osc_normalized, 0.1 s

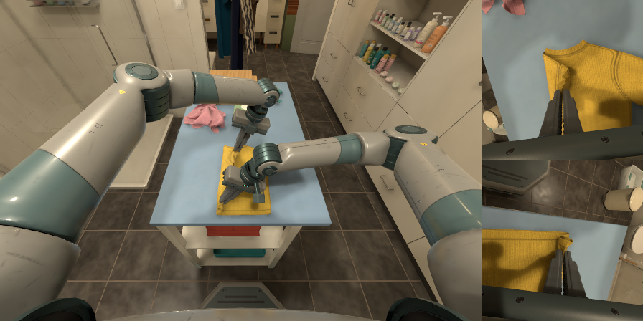R 449 60 40, 0 51 -86, 0 86 51, 4. L 660 13 87, 0 35 -94, 0 -94 -35, 4. Base. Head 0 50. Camera 134 -2 637, 64 0 -77, 0 -100 0

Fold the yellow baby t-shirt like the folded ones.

[0.001, 0.003, -0.021, 0.055, 0.000, 0.000, 0.90, -0.001, -0.019, -0.071, 0.032, 0.003, 0.001, 0.90, 0.000, 0.000, 0.000, 0.000, 0.000]
